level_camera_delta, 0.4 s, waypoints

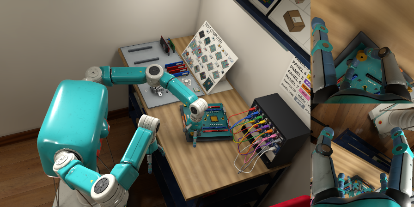R 24 1085 690, 0 100 -1, -18 0 98, 126, tips 0 -73 123, 72 0 123, 0 72 123, -72 0 123. L 270 1276 966, 0 100 0, -100 0 -7, 14, tips 0 13 122, 85 0 118, 0 -14 123, -79 0 120. Base. Camera 1326, 4 73 68, 100 -5 0

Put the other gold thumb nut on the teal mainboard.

R500500500r500500500 L499502501500569500505t500504500i500500500m500497500r500500500
